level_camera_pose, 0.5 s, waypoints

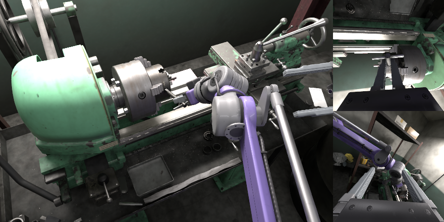R 280 387 353, -99 7 -12, -14 -41 90, 80. L 52 599 513, -41 78 48, -80 -6 -59, 11. Camera 992, 1 79 61, 100 -2 0
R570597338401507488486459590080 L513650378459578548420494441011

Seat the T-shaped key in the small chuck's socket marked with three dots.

L509647379477588542411499455000
